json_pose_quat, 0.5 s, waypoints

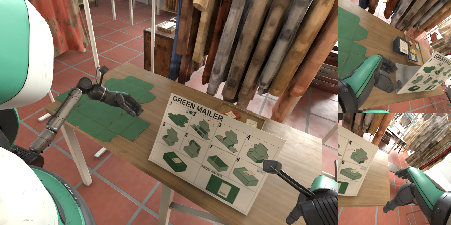R 480 -331 265, 20 -5 -98, 96 -19 20, 96, tips 15 -12 123, 21 106 124, 4 106 125, -13 107 122, -28 104 102. L 482 277 166, 10 -92 -39, -89 -26 37, 34, tips 15 -22 124, 21 -71 126, 4 -71 125, -12 -72 122, -28 -74 109. Base. Camera 86 -201 714, 59 46 -66, 66 -75 7
{"right": {"position": [0.480, -0.331, 0.265], "rotation": [0.081, 0.768, 0.632, 0.061], "gripper": 0.096, "thumb": [0.015, -0.012, 0.123], "index": [0.021, 0.106, 0.124], "middle": [0.004, 0.106, 0.125], "ring": [-0.013, 0.107, 0.122], "little": [-0.028, 0.104, 0.102]}, "left": {"position": [0.482, 0.277, 0.166], "rotation": [0.447, 0.723, -0.414, 0.327], "gripper": 0.034, "thumb": [0.015, -0.022, 0.124], "index": [0.021, -0.071, 0.126], "middle": [0.004, -0.071, 0.125], "ring": [-0.012, -0.072, 0.122], "little": [-0.028, -0.074, 0.109]}, "base": [0.000, 0.000, 0.000]}

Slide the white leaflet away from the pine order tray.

{"left": {"position": [0.518, 0.184, 0.149], "rotation": [0.541, 0.677, -0.304, 0.395], "gripper": 0.033, "index": [0.021, -0.070, 0.125]}}
